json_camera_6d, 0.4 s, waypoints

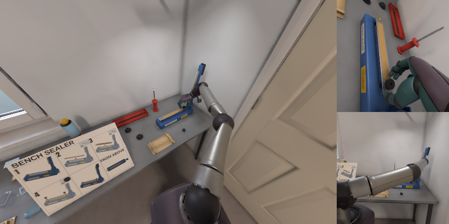R 137 -47 979, 1 61 79, -100 -3 3, 39, tips 15 20 124, 23 73 125, 7 74 126, -10 40 66, -21 39 59. Base. Camera 1460, 0 -74 -67
{"arm": {"position": [0.137, -0.047, 0.979], "rotation": [-0.044, 0.794, -0.607, -0.999, -0.031, 0.032], "gripper": 0.039, "thumb": [0.015, 0.020, 0.124], "index": [0.023, 0.073, 0.125], "middle": [0.007, 0.074, 0.126], "ring": [-0.010, 0.040, 0.066], "little": [-0.021, 0.039, 0.059]}, "base": [0.000, 0.000, 0.000]}

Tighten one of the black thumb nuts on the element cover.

{"arm": {"position": [0.137, -0.047, 0.979], "rotation": [-0.044, 0.793, -0.607, -0.999, -0.031, 0.032], "gripper": 0.023, "thumb": [0.015, 0.028, 0.124], "index": [0.023, 0.066, 0.125], "middle": [0.007, 0.063, 0.126], "ring": [-0.010, 0.040, 0.065], "little": [-0.021, 0.039, 0.059]}, "base": [0.000, 0.000, 0.000]}
